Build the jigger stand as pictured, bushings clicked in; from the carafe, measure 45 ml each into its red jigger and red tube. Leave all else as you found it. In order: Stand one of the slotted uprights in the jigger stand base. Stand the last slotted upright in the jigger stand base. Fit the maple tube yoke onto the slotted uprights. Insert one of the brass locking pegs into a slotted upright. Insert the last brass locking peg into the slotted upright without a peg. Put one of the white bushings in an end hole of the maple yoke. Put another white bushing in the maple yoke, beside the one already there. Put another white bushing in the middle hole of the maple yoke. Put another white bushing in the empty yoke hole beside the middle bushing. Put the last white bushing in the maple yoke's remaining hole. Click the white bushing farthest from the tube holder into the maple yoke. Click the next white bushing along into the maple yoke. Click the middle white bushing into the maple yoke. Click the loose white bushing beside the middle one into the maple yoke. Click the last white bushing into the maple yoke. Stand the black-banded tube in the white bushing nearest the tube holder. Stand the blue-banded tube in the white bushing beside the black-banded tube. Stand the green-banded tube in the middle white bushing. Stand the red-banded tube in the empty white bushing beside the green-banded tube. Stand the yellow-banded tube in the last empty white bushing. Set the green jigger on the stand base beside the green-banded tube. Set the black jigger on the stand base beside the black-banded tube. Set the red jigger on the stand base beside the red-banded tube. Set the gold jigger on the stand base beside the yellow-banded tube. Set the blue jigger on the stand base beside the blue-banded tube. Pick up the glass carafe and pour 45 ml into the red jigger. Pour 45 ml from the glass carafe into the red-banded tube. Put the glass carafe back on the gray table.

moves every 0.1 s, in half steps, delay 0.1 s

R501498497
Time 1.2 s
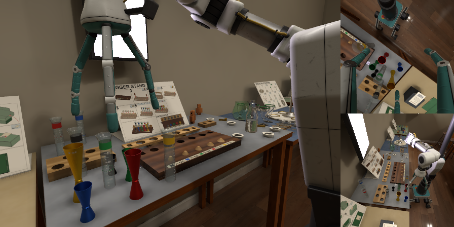C512 R472516333500600500428500431175t500404700i583548700m417548700e532450403

hold
R499498498500498500500
R499500498499494503500
R496500497500490504500e502500504
R496502495498486505500
R493502494499480507500e504496505
R490502494498476510500e504494505
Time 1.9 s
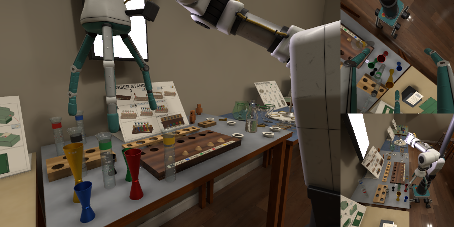C512 R471517333498600499432498426175t500404700i583548700m417548700e532450404

R488502493499470512500e507492506
R487502491499466512500e507498510
R482502491498462514500e507496510
R482502491499458516500e510494511
R481500489500452518500e511490510
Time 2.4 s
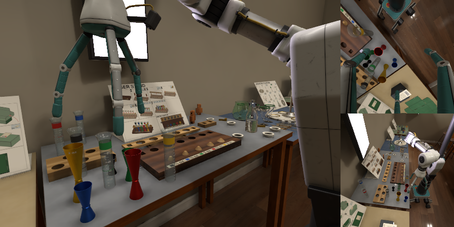C512 R467518331490599496453492412175t500404700i583548700m417548700e534448405

R483500488502448519500e510494513
R480500485503444521500e510494513
R482502484505438524500e511494515
R481500483506434526500e515492517
R483498482507430528500e515492517
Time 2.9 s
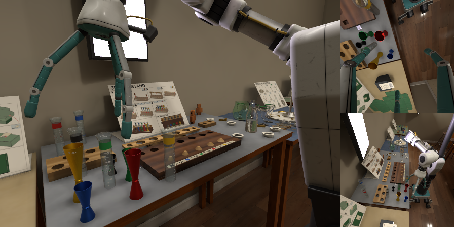C512 R462518328477597491495490401175t500404700i583548700m417548700e536446407

R483496479509428529500e517490518
R487496477512424530500e518488516
R489494476514420533500e519488517
R492494475517416536500e520488519
R496494473518414538500e520488519
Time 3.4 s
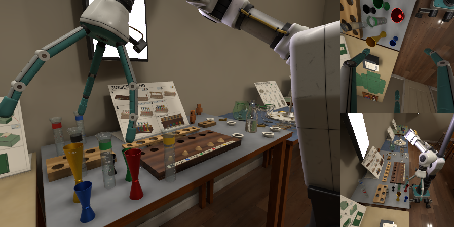C512 R458517323463591481551503414175t500404700i583548700m417548700e540443410

R501492469521412539500e520490519
R506492466522410543500e521488517
R510490464524408546500e523490520
R510484460524404555500e525492526
R506474453520402566500e526496532
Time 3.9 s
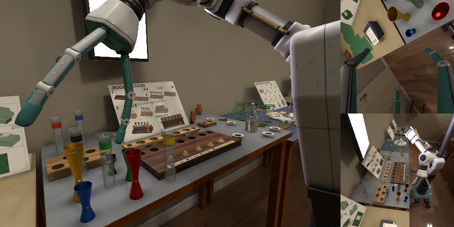C512 R458515316453582467587537468175t500404700i583548700m417548700e545440414

R501460451510410573500e528502540
R506454451497424568500e523512544
R521458455486436555500e519524549
R544470457483440543500e518524547
R572484461486438535500e515530546
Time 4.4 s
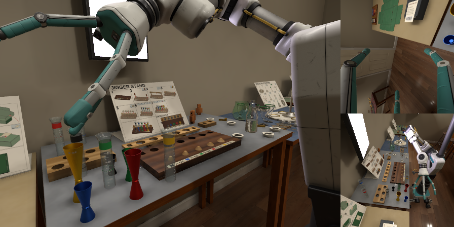C512 R459505304447558438563576517175t500404700i583548700m417548700e550442422

R603502465490432529500e517528545
R629522474493428523500
R649540487498428514500e518524538
R656546497501428506500e515520533
R647540506505434496500e508518521
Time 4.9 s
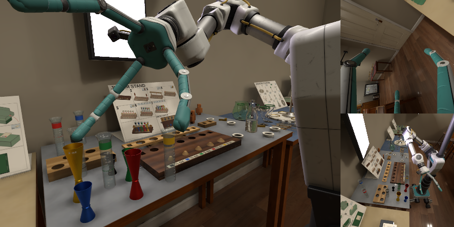C512 R486507297475545414533587536175t500404700i583548700m417548700e554447431

R618530511512444483500e498508505
R576516515520460473500e488498488
R536506516528476467500e480492476
R508500521535490466500e477490471
R490502527541500470500e477492471
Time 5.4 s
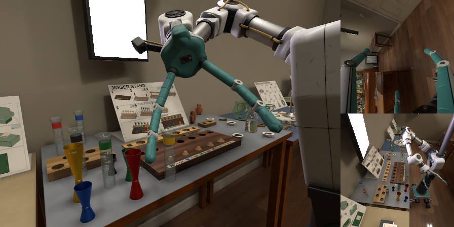C512 R509513301511555417530577556175t500404700i583548700m417548700e552447429

R480504534544508472500e478494473
R475508541546514476500e480492472
R467510547549520477500e483490473
R461510554551526481500e483492473
R457508558550530483500e484494475
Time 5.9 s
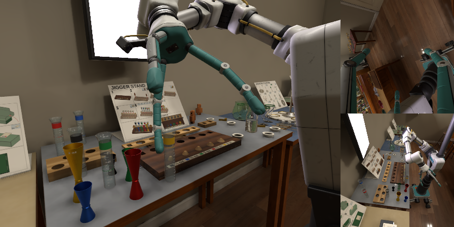C512 R504516311518577438549547573175t500404700i583548700m417548700e548445423

R453504560549534486500e484494476
R451500561546538489500e485496478
R450496559546540494500e486494476
R449494562542540496500e487494477
R453490560539540499500e489496481
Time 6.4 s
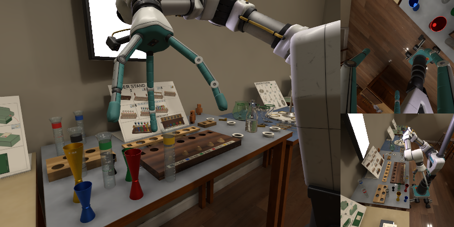C512 R494518327512592464572517568175t500404700i583548700m417548700e545444418

R456488556536542501500e489496481
R459486553534540502500e490498483
R461484549529538502500e491494480
R465484543526534503500e490498485
R470484539523532502500e491500486
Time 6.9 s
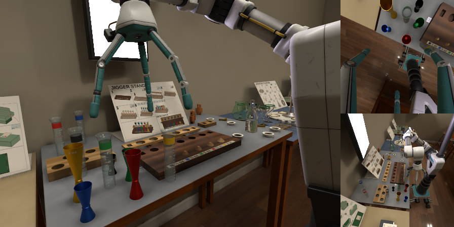C512 R483515341505599486589502545175t500404700i583548700m417548700e543443414

R476484533520528504500e492500488
R480486527517524503500e495498489
R483488521512520503500e497498493
R489490514510516502500e495500494
R492494511507510501500e496502497
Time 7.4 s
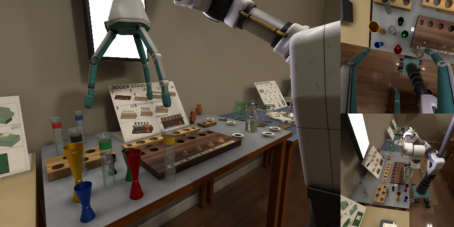C512 R478513349501600497596500527175t500404700i583548700m417548700e542442412

hold
R498498501503502501500
R499498498
hold
hold
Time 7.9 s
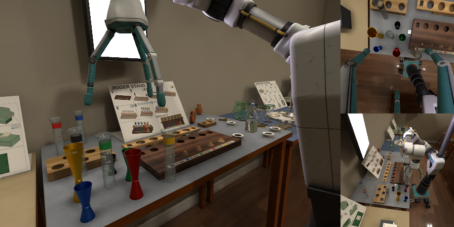C512 R477512350500600500597500524175t500404700i583548700m417548700e542442412

hold
hold
R502498495
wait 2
R500498496
hold
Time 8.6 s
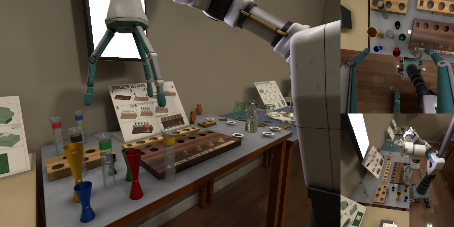C512 R477512350500600500597500524175t500404700i583548700m417548700e542442412

hold
B503497500
B511490500
B523480500
B534471501
R508496512 B541464501
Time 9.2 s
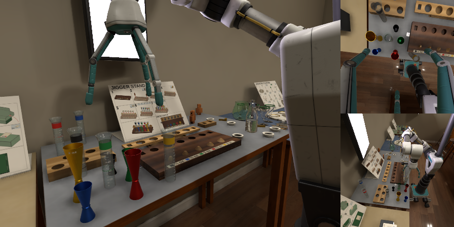C512 R476512360501600501597499524175t500404700i583548700m417548700e541442423

B543462500
B540465500
B534471500
B525480500
B513491500
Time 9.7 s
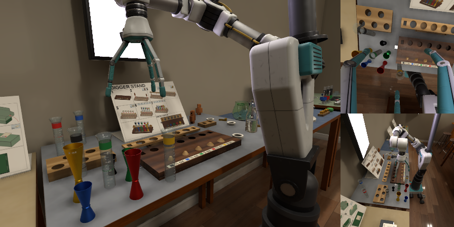C512 R476512388500600500597500524175t500404700i583548700m417548700e540442448

hold
hold
hold
hold
hold
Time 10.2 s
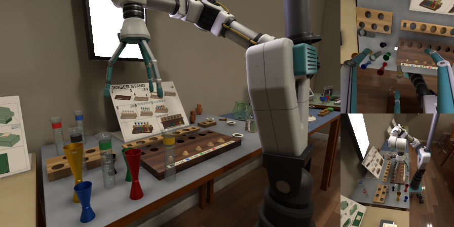C512 R474512387500600500597499524175t500404700i583548700m417548700e539442448

hold
hold
hold
hold
R505500511500502500500t500504500i497498500m503498500
R513500527500506500500t500509500i492495500m508495500
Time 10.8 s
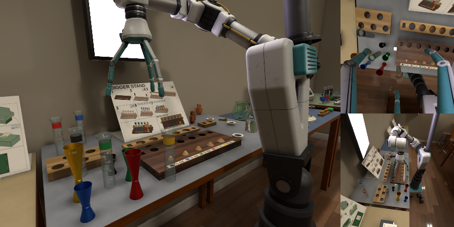C512 R475512388500600500597500524175t500404700i583548700m417548700e540442450

R525500557500510500500t500512500i490494500m510494500
R537502582500514500500t500511500i490495500m510495500
R548504610500520500500t500511500i490495500m510495500
R556504628500522500500t500511500i490495500m510495500
R561504639500524500500t500511500i491494500m509494500e595510594
